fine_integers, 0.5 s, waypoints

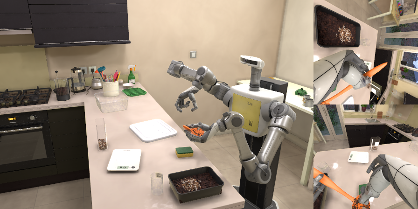R 591 -30 272, 25 41 -88, 64 -75 -17, 30, tips 14 19 122, 16 83 123, 7 47 80, -11 43 71. L 692 105 244, 56 -82 13, -55 -25 79, 8, tips 16 -37 133, 23 -61 135, 6 -61 134, -11 -60 131. Base. Camera 1443 986 791, -51 -79 -34, -84 55 -2
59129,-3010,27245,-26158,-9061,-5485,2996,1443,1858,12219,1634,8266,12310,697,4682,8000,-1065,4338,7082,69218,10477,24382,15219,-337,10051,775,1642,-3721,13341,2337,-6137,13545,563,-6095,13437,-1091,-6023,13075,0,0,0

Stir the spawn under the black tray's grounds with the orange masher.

59119,-3055,27212,-26185,-9028,-5535,3044,1426,1792,12140,1617,8234,12344,698,4683,8011,-1114,4323,7020,70890,19573,27998,13567,-4045,11573,0,1642,-7321,11640,2098,-3700,12342,556,-5189,13029,-1080,-5434,12831,-23,-12,2
